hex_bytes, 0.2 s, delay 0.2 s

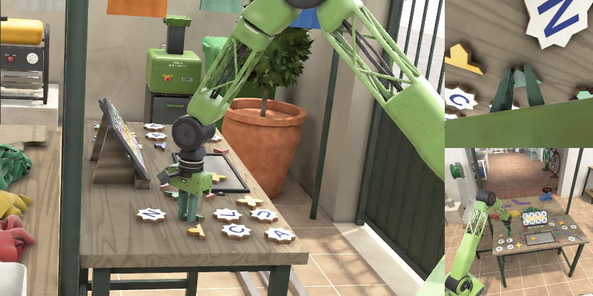R -27 699 1632, 0 100 0, -77 0 64, 21. Base. Camera 699, 3 29 96, 100 -9 0

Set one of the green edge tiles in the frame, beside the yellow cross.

7A882C7208017FF97EE8C800800800
